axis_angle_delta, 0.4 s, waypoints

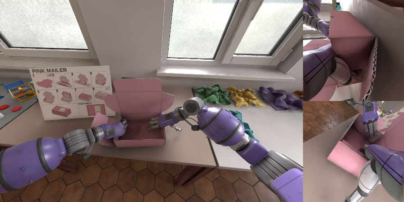R 464 -69 813, 7 0 -100, 3 100 0, 96, tips 15 -36 106, 21 130 107, 3 131 108, -13 131 104. L 487 167 828, 80 1 -60, -4 100 -3, 0, tips 13 -41 123, 21 -53 125, 4 -53 124, -12 -52 121. Base. Head 0 43. Camera 172 0 1307, 73 0 -68, 0 -100 0

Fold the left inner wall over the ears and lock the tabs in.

right position: 0.1 -0.6 -2.4; rotation: -0.64 -0.71 -0.28 2.3; thumb: 0.0 0.0 0.1; index: 0.0 0.0 0.0; middle: 0.0 0.0 0.0; ring: 0.0 0.0 0.0
left position: 0.0 0.2 -0.9; rotation: 0.20 -0.89 -0.41 0.2; thumb: 0.7 -3.0 -1.6; index: -0.2 1.7 -0.8; middle: 0.0 0.7 -0.3; ring: 0.0 0.4 -0.2
base: 0.0 0.0 0.0
